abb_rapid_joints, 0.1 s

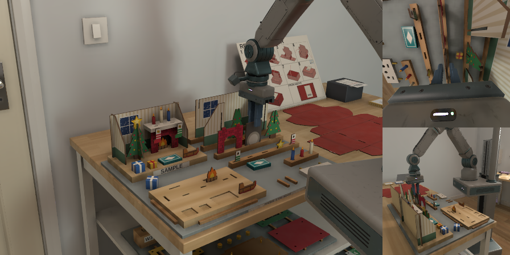R joints -27 38 -8 102 8 41 85, 543 181 99, -1 0 -100, 95 32 0, 16. Torso joints 539. Camera -577 710 549, 90 -26 -36, -27 -96 1
MoveAbsJ [-26.8,38.0,-8.4,102.2,8.2,40.6,85.5], vmax, fine, tool0;
g_MoveTo 15.7;
Set_torso [538.8];

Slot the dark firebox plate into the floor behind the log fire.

MoveAbsJ [-26.7,39.1,-8.2,102.4,8.4,39.2,85.3], vmax, fine, tool0;
